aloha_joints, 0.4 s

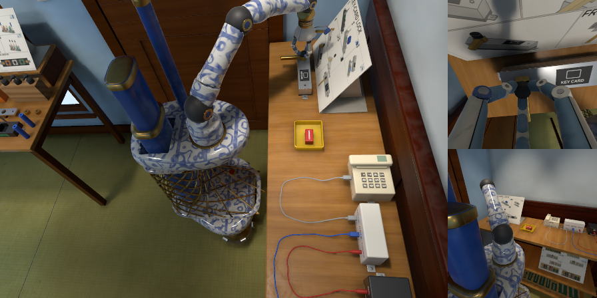R joints -51 45 -13 68 10 68 166, 476 400 84, 0 0 -100, -61 -79 0, 21, tips 0 -18 146, 17 9 146, -16 10 146. Torso joints 466. Base. Camera 362 -739 1097, -18 52 -84, 98 8 -16
[-0.896, 0.783, -0.234, 1.179, 0.177, 1.194, 2.893, 0.15, 0.000, -0.018, 0.146, 0.017, 0.009, 0.146, -0.016, 0.010, 0.146, 0.466, 0.000, 0.000, 0.000]

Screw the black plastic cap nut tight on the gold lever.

[-0.896, 0.781, -0.234, 1.176, 0.174, 1.199, 2.890, 0.15, 0.000, -0.020, 0.146, 0.018, 0.010, 0.146, -0.017, 0.010, 0.147, 0.466, 0.000, 0.000, 0.000]
